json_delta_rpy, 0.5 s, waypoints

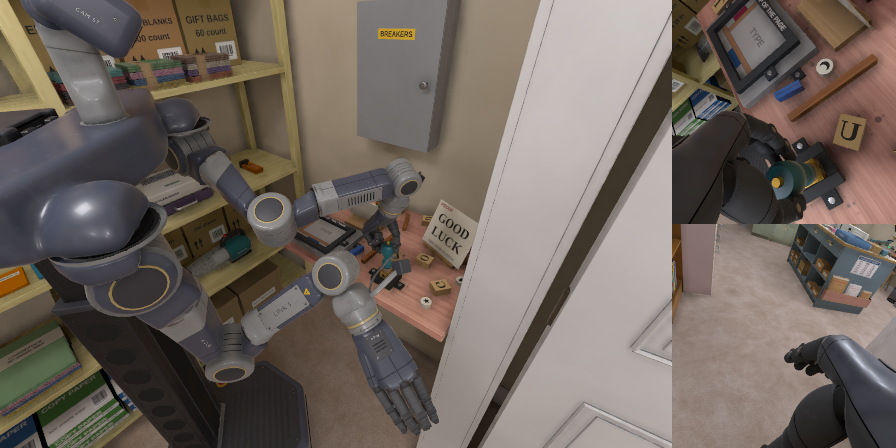R 461 -320 133, 33 -9 -94, 14 -98 14, 96, tips 15 -12 123, 21 106 124, 4 106 125, -13 107 122, -28 104 102. L 552 57 117, 21 -27 -94, 57 -75 35, 32, tips 16 -22 124, 24 -69 125, 6 -70 125, -10 -40 60, -21 -40 54. Base. Camera 304 -566 672, 14 80 -58, 98 -19 -4

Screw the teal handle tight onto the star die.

{"right": {"rotation": {"roll": -0.1, "pitch": 0.0, "yaw": 0.0}}, "left": {"position": {"x": 2.2, "y": -0.2, "z": 0.3}, "rotation": {"roll": -0.1, "pitch": 0.1, "yaw": -58.3}, "grip": 0.18, "thumb": {"thumb_x": 1.1, "thumb_y": -23.1, "thumb_z": -5.9}, "index": {"index_x": -2.0, "index_y": 13.0, "index_z": -3.0}, "middle": {"middle_x": -1.0, "middle_y": 11.0, "middle_z": -3.0}, "ring": {"ring_x": 0.0, "ring_y": 0.0, "ring_z": -2.2}, "little": {"little_x": -0.2, "little_y": -0.8, "little_z": -2.7}}, "base": {"forward": -0.1, "left": 0.0, "turn_left": 0.0}}
